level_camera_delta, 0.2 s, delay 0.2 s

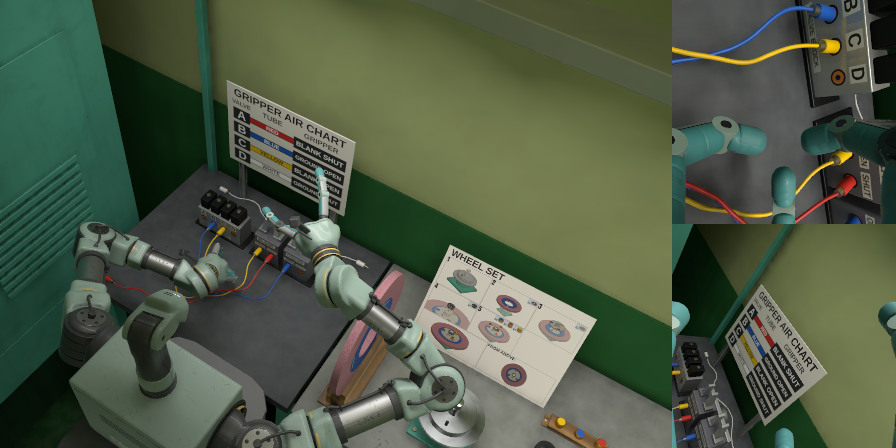R 30 1047 924, -30 7 95, 94 -13 31, 142, tips 0 -82 147, 71 41 147, -71 41 147. L -195 1562 1120, 10 67 73, 2 -74 68, 28, tips 0 22 133, 19 -11 133, -19 -11 133. Base. Camera 1637, 7 77 64, 100 -9 0

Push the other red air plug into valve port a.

R500500500 L377513481491445499499t500500500i500500500m500500500 B500500500
